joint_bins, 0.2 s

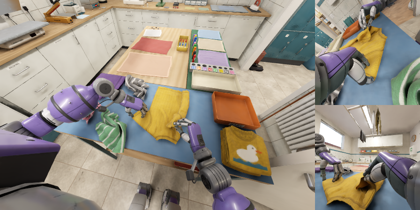R joints -11 23 -22 125 13 -1 26, 346 -24 64, 52 67 -53, 74 -4 67, 0, tips 12 40 125, 21 51 126, 4 52 126, -13 47 122. L joints 34 53 -31 110 80 -67 -46, 383 183 16, 0 0 -100, -24 97 0, 38, tips 15 -20 124, 21 -73 126, 4 -74 125, -13 -74 122. Torso joints 497. Base. Camera 120 16 501, 58 13 -80, 21 -98 0

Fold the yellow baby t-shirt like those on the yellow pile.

129 122 125 127 125 126 125 0 128 128 128 128 128 128 128 128 128 128 128 128 128 128 128 128 128 128 128 102 128 128 128 128 128 127 129 128 127 128 128 128 128 128 128 128
